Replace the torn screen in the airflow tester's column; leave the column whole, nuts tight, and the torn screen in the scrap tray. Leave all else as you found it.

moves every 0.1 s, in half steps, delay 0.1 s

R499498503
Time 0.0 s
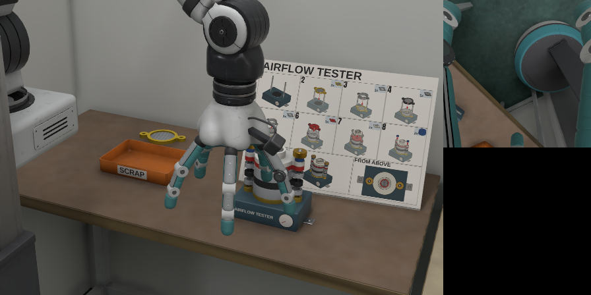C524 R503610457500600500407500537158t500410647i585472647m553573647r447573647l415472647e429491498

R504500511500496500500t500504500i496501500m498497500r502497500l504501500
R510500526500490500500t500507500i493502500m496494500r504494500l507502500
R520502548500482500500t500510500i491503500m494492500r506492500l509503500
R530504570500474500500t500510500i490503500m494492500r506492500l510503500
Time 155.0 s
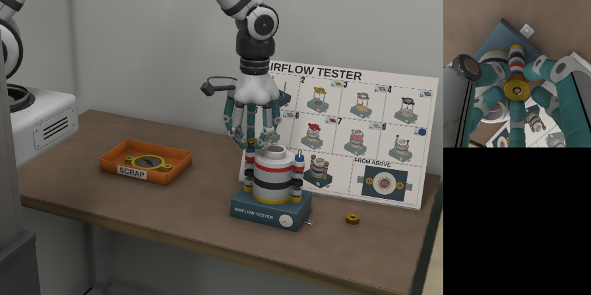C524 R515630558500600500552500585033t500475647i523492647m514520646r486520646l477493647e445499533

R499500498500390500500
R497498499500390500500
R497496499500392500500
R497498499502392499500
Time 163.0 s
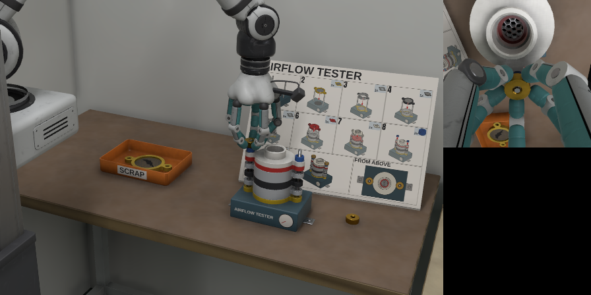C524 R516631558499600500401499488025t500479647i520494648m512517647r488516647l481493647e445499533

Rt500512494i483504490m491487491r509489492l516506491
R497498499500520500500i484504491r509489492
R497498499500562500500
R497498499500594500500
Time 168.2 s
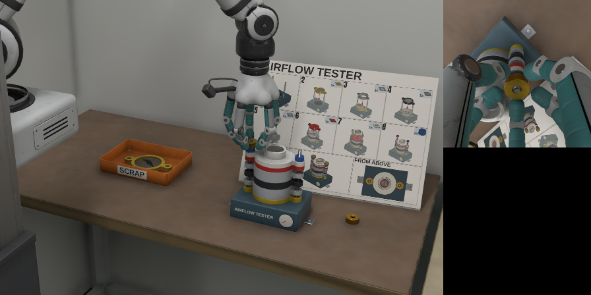C524 R516631558500600500545500589033t500475647i523493647m514520646r486520646l476493647e445499533

R497498499500392500500
R499498498500392500500
R499498498500392500500
R497500499500392500500
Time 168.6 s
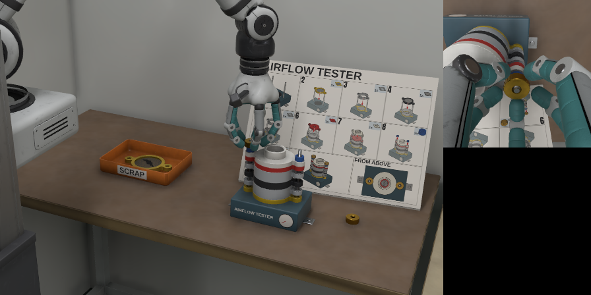C524 R516631558500600500468500595033t500475647i523493647m514520646r486520646l476493647e445499533

R497500499500392500500
R498500501500390500500t500502500i498500500l501500500
R500498500500390500500t500505500i495501500m498497501r502497501l505501500
R497500499500392500500t500506500i494501500r503496501
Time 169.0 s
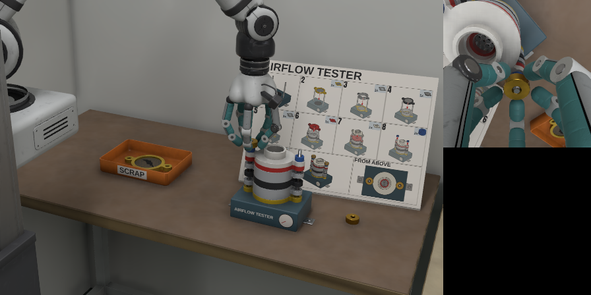C524 R516631558500600500410500543033t500475647i523493647m514520646r486520646l476493647e445499533

R497500499500420500500t500506500i494502500m498496500r503496500l505502500
R497498499502462499500t500502499i498501499m497495499r504495499l506502499
R497498499t500501499i499500499m497495500r501498499l501501500
Rt500505498i494501497m498497498r503496498l504501498
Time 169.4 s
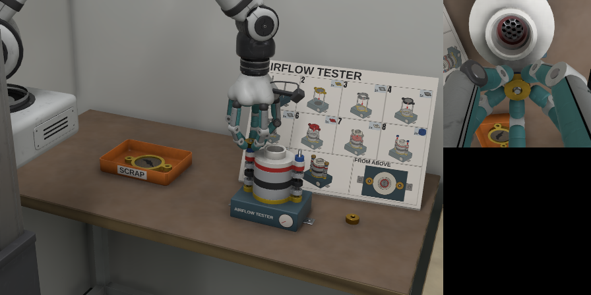C524 R516631558500600500401500487025t500480648i519494648m512517647r488517648l481494647e445499533

R497498499500502500500t500509496i488503495m495493495r506492495l509503495
R497498499500528500500t500511495i486504493m493491493r508490493l512504493
R497498499500570500500
R497498499500600500500m493492495r507490494
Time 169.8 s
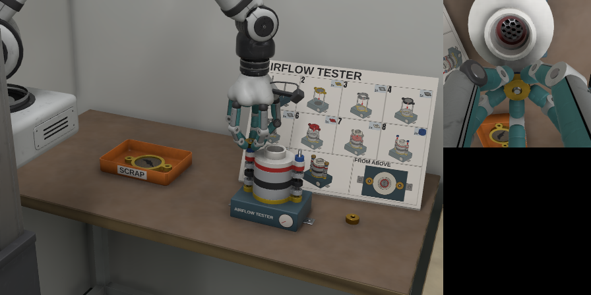C524 R516631558500600500400500495023t500480647i518494647m512516646r489516647l482494647e445499533

R497498499500608500500t500510495l512503494
R497498499500608500500t500512494i485505492m491490493r509488492l514503492
R497498499500608500500i483506491m490489492r509486491l516503491
R498498501500608500500t500513494
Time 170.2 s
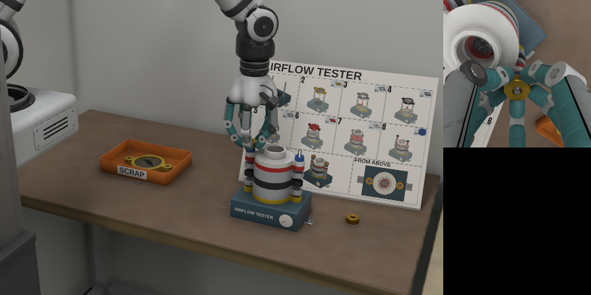C524 R516631558500600500424500565023t500481647i518494647m512515646r489516647l482495647e445499533

R498498501500608500500l516503492
R498498501500608500500i484505491
R498498501500608500500
R497498499500608500500
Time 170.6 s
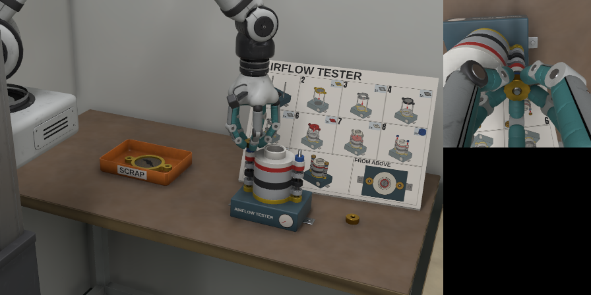C524 R516631558500600500493500600022t500481647i518495647m511515646r488515647l482494647e445499533

R497498499500610500500
R497498499502610499500
R497498499502608499500
R499498498500608500500
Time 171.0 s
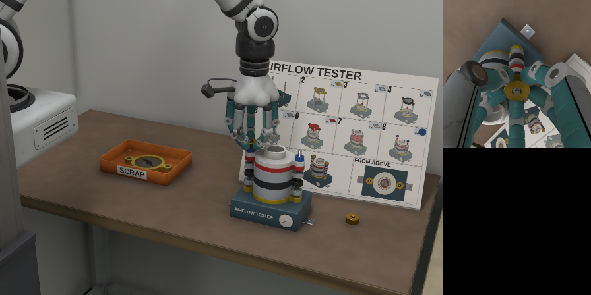C524 R516631558500600500567500574022t500481647i518495647m511516646r488515647l482494647e445499533

R500498500500608500500
R498498501500608500500
R497498499500608500500
R499498498500608500500
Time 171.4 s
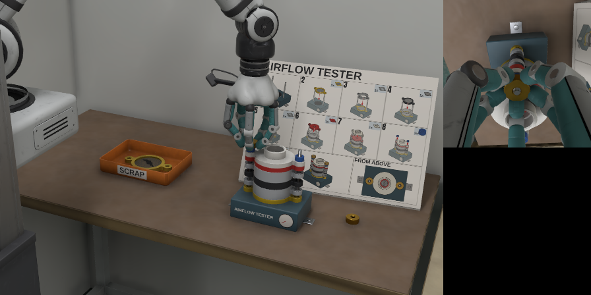C524 R516631558500600500600500505022t500481647i518495647m511516646r488515647l482494647e445499533

R497498499500608500500
R497498499499610498500r511487491l516503491
R497498499499610498500
R497498499500608500500
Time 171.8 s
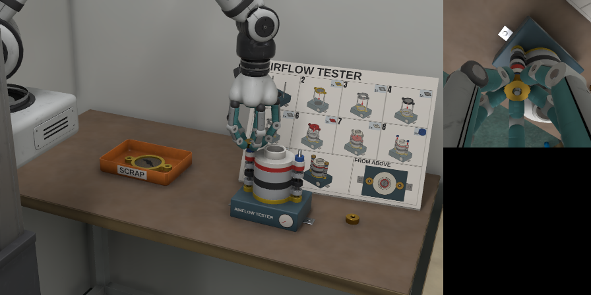C524 R516631558500600500573500432022t500481647i518495647m511516646r488515647l482494647e445499533

R497498499502608499500
R497498499500608500500
R497498499500608500500
R497498499500608500500
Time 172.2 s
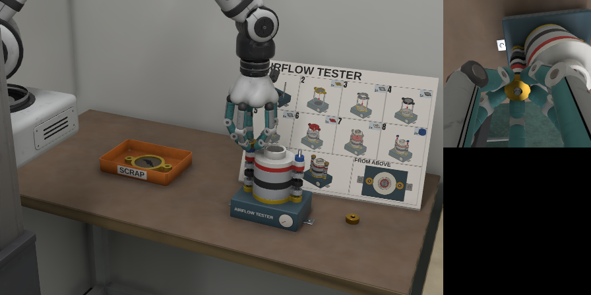C524 R516631558500600500502500400022t500481647i518495647m512516646r489516647l482494646e445499533

R497496499499608498500t500507496i490502495m494493495r506492495l510502495
R497498499498608501500t500501499i498500499m499499499r501498499l502500499
R497498499500596500500t500499500i501500500m500501500r500501500l499500500
R497498499500556500500m500501500r499501500
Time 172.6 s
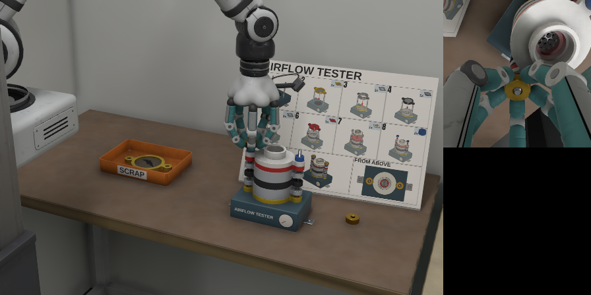C524 R516632558500600500430500428024t500481647i519494647m512516646r489516647l482494647e445499533

Rt500499500l499499500
R497498499500502500500i501500500m500501500r499500500
Rt500496500i504499500m502503500r498503500l496498500
Rt500495499i505499499m503505500r497503500
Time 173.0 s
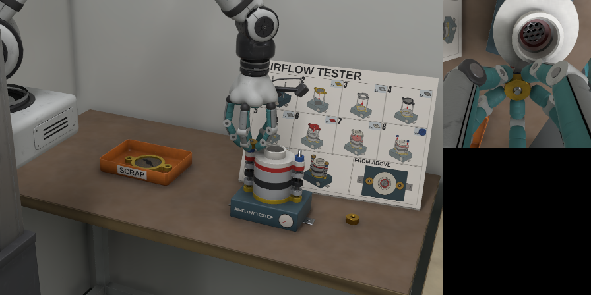C524 R516631558500600500415500448027t500479647i520494647m513517647r488517647l480494647e445499533

Rt500496499i504499499m502503500r498502500
Rt500499500i501499500
Rm499499500
R499494498t500501500
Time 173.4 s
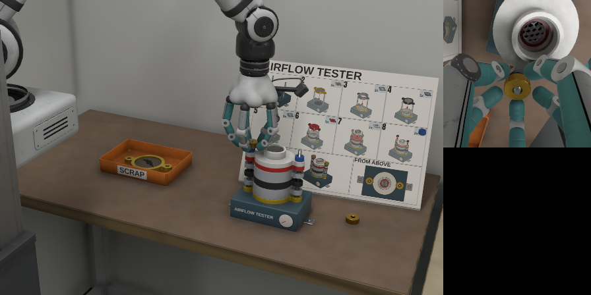C524 R515631558500600500415500448035t500474647i524492647m515521647r485520647l476492647e445499533

R499486498
R497474499
R500462500500498500500
R508446497500490500500
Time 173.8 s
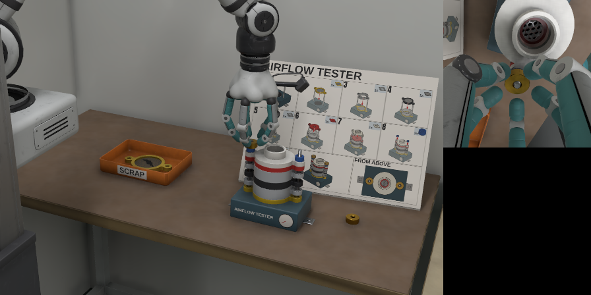C524 R516628558500600500415500448033t500475647i524492647m515520647r485520647l476492647e444498533

R521440494500478500500t500498500i502500500m501502500r499502500l498499500
R540456487500458500500t500497500i503499500m502503500r498503500
R560482484500436500500
R576506481500420500500
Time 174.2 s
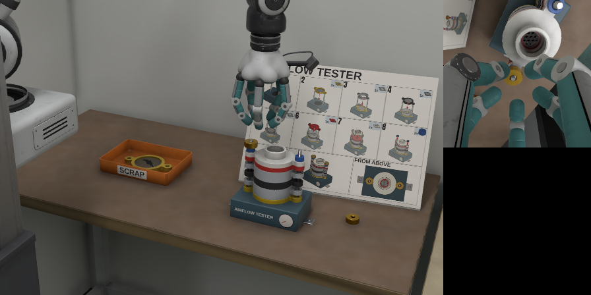C524 R522618556500600500429500429037t500473647i525492647m516521647r484521647l475492647e442496531

R586520479500410500500
R588526478500406500500
R588526478500404500500
R588524478501404497500
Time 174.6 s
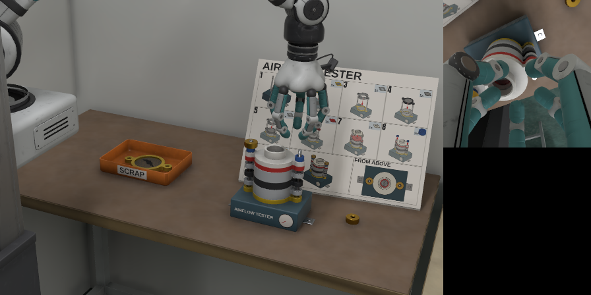C524 R540622552499600500487500401040t500472647i526491647m516523647r483522647l474492647e454505531

R588526478501404497500
R585530477499406498500
R582538479499410498500
R572556482502420499500
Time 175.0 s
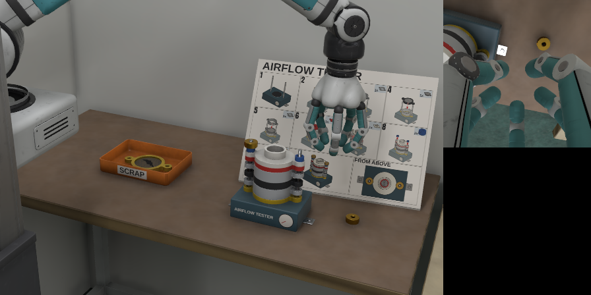C524 R560629547500600500554500416040t500472647i526491647m516523647r483523647l474492647e468520530

R557572486502436499500
R537588491499458498500
R519592493499476498500
R506590498
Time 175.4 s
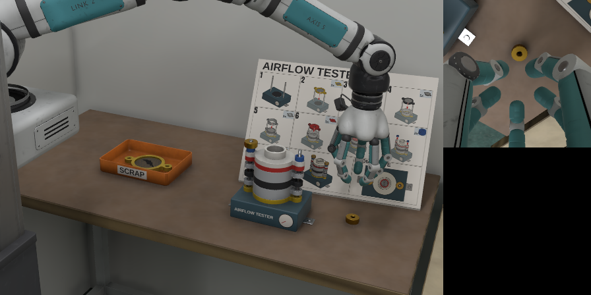C524 R571646545499600500583501445040t500472647i526491647m516523647r483523647l474492647e478539530

R499578498
R496556499
R497534499
hold
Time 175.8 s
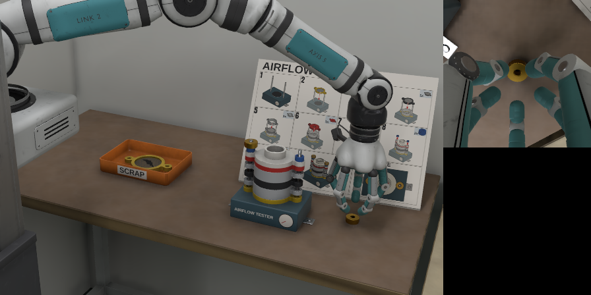C524 R571661545499600500584501446040t500472647i526491647m516523647r483523647l474492647e482551530

R497502499
hold
hold
R496506501
R496514501
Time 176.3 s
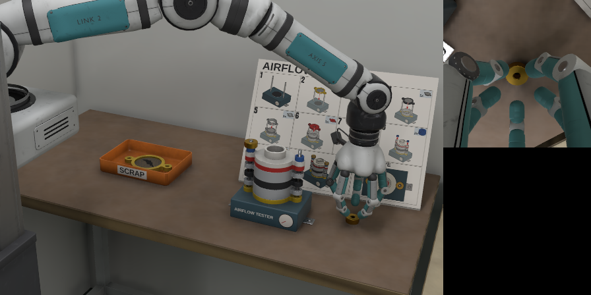C524 R571662545499600500584500446040t500472647i526491647m516523647r483523647l474492647e482552530

R498518501
R500518500
R497516499
R496514499t500502500i497501500m499499500r502498500l502501500
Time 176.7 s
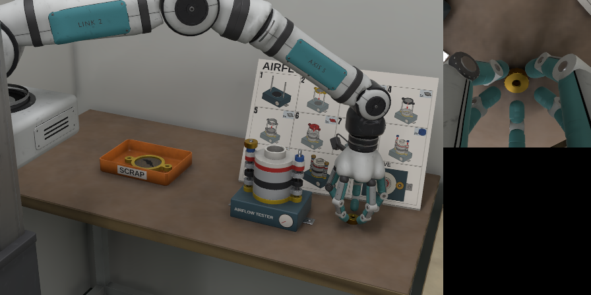C524 R571666545499600500584500446040t500472647i526491647m516523647r483523647l474492647e483555530

R497508499t500505500i494502500m497496500r504495500l505502500
Rt500505500l505502500
Rt500505500i494502500m497496500r504495500l506502500
Rt500505500i494502500m497496500r504495500l506502500
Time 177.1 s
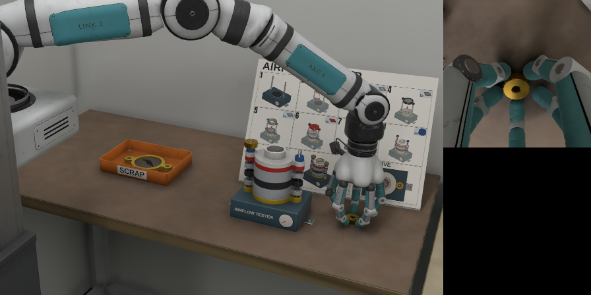C524 R571668545500600500584500446032t500476647i523493647m515520647r486519647l478493647e483556530

Rt500505500i494502500m497496500r504495500l506502500
Rt500501500i494502499m497496500r502496499l501500499
Rt500502499i496501498m499498499r502497498l504501498
Rt500507496i490503494m495493495r506491494l511503494
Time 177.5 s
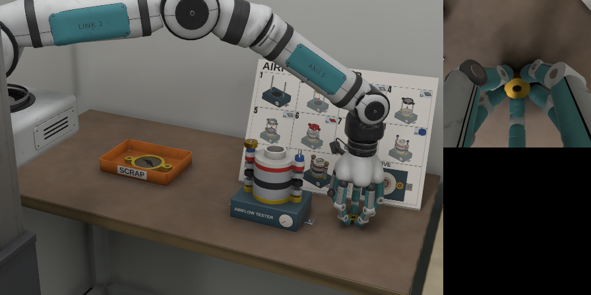C524 R571668545500600500584500446025t500480648i519494648m512517647r488516648l481494648e483556530

Rt500512494i484505491m492488492r511486491l518506491
Rt500515492i480507488m489485490r513483488l521507488
R497498499
R497486499t500513493l520505488
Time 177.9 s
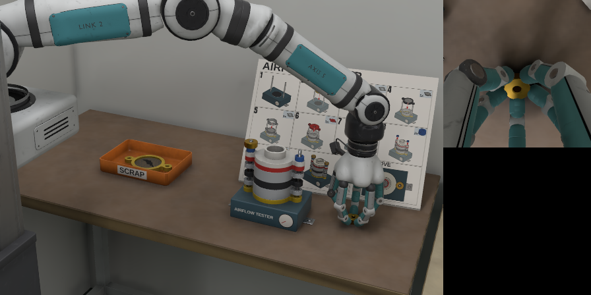C524 R571668545500600500584500446022t500481646i518494647m512515646r489515647l482495647e483556530

R497474499
R497464499m488487490
R497468499
R497478499
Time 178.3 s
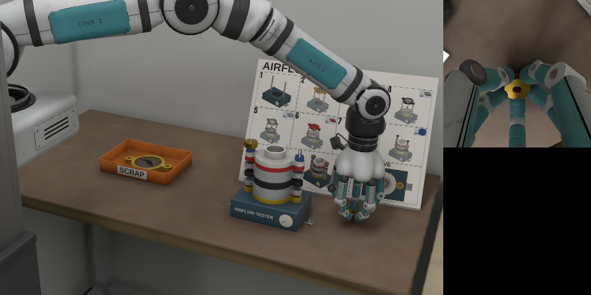C524 R571664545499600500584500446022t500481646i518494647m512515646r489516647l482495647e483553530

hold
hold
hold
R498480501
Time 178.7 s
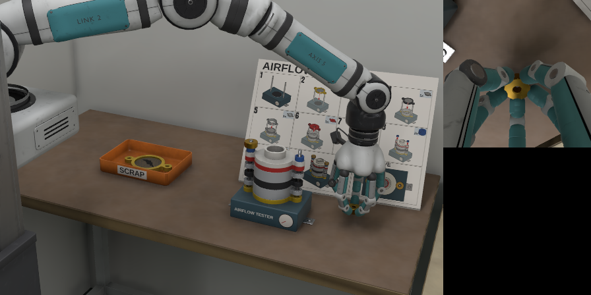C524 R571662545499600500584500446022t500481646i518494647m512515646r489516647l482495647e482552530

R498460501
R497432499
R497412499r512483489l520504489
R499396498
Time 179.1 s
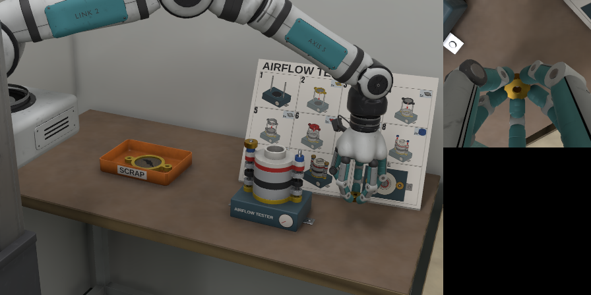C524 R571652545500600500584500446022t500481646i518494647m512515646r489515647l482495647e481547530

R497392499500496500500
R493396498500482500500
R487408500500466500500
R481430501500442500500
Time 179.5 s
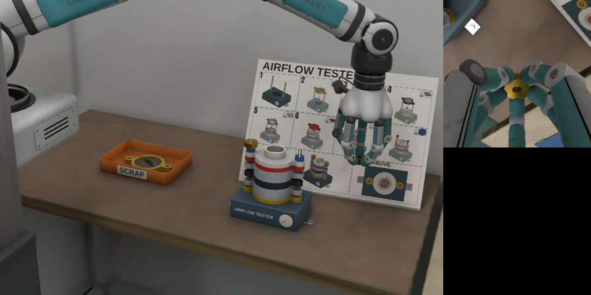C524 R571631545500600500589500454022t500481646i518495647m511515646r489515647l482494647e476534529

R475452501500422500500
R470476500500410500500
R470490500500404500500i480505489m488487491
R468496501501400502500
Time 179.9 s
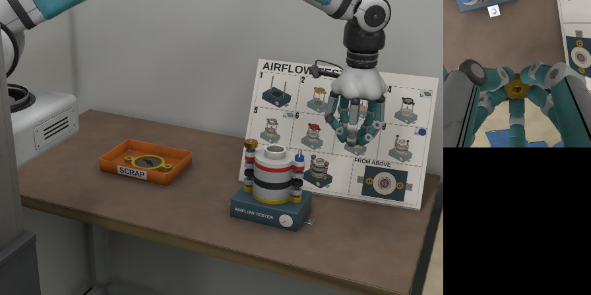C524 R565622545500600500599500510022t500481646i518495647m511515646r489515647l482494647e471525529

R468496501501400502500
R468498501500400500500
R468498501500400500500
R468496501500400500500
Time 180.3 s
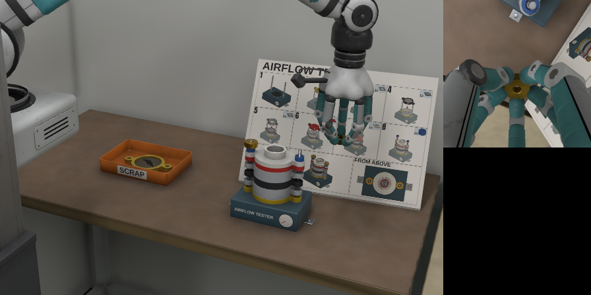C524 R559622546500600500566500575022t500481646i517494647m511516646r489515647l482494647e468520529

R468498501500400500500
R470498500500400500500
R468496501500398500500
R468496501500398500500
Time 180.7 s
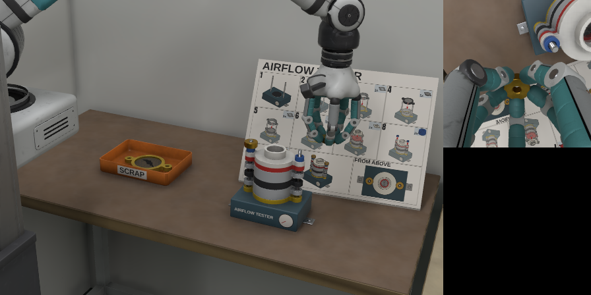C524 R553622546500600500499500600022t500481646i517494647m511516646r489515647l482494647e464515529

R468496501500400500500
R468498501500400500500
R470498500500400500500
R470498500500400500500
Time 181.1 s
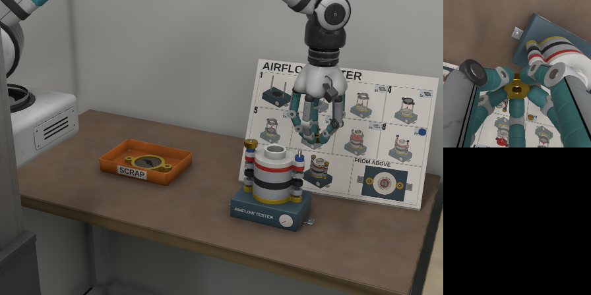C524 R547622547500600500431500573022t500481646i517494647m511516646r489515647l482494647e460511529

R470496500500402500500
R473498501500416500500
R477502500500434500500
R485512499501458502500
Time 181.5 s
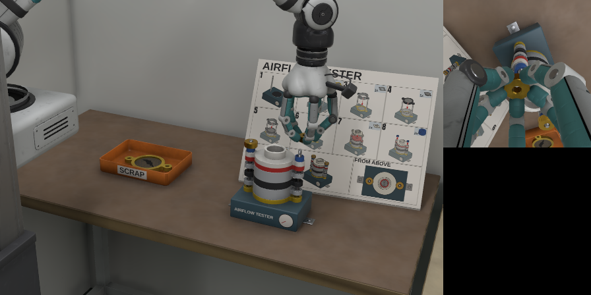C524 R542623547500600499401500516022t500481646i517494647m511516646r489515647l482494647e457507529

R491520499501478502500
R496514499502492499500
hold
R497496499
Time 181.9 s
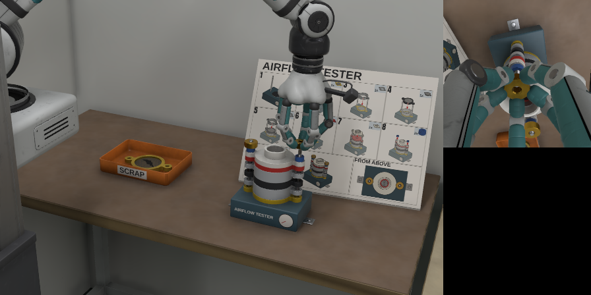C524 R540626547500600500400500500022t500481646i517494647m511516646r489515647l482494647e457507529

R497498499500500500500
Ri481504489m489488491r513484488
R499504498i482504490r513484489l519505489
R499508498t499512494m489489492r512485489
R497512499i483504491l519504490
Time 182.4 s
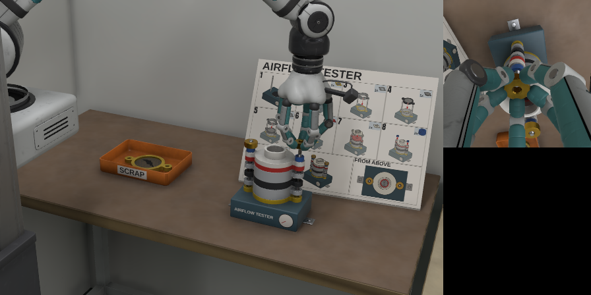C524 R540626547500600500400500500022t500481646i517494647m511516646r489515647l482494647e457508529

R498512501t499511494m490489492
R498514501r511485490l518504490
R497512499500506500500
R497506499499544498500
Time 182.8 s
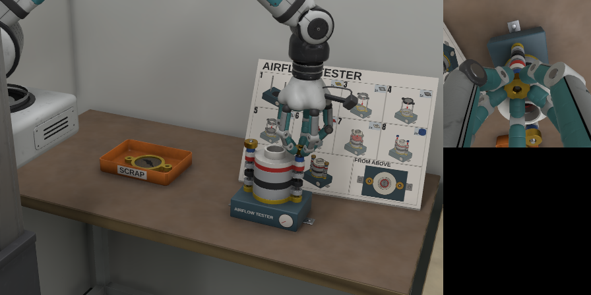C524 R541630547500600500400500500022t500481646i518494647m511516646r489515647l482495647e459509529

R497502499500584500500
R498502501500604500500
R498502501500610500500
R497502499500610500500
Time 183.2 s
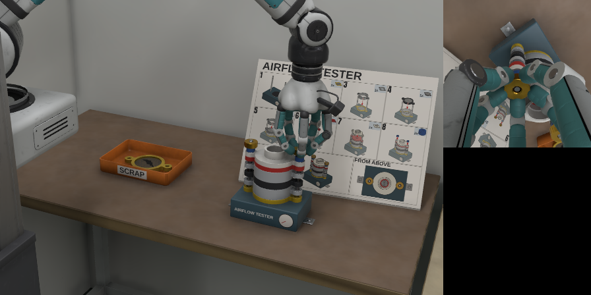C524 R540630547500600500412500548022t500481646i517493647m512516646r489516647l482495647e459509529

R497502499500610500500t499511495i484506491l518502491
R498502501500610500500
R498502501500610500500
R497502499500610500500
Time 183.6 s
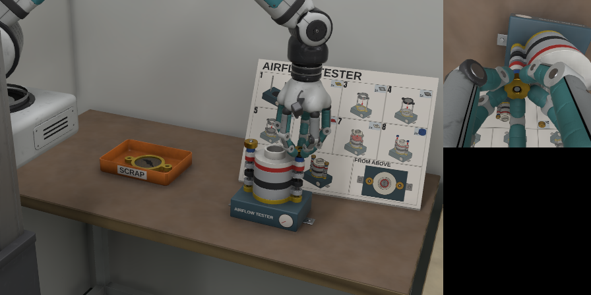C524 R540630547500600500474500596022t500481647i518493647m512515646r489515647l482495647e458509529

R497502499500610500500
R497502499501610502500
R497502499501608502500
R497502499500608500500t499511494m489490493r510485491l518503490
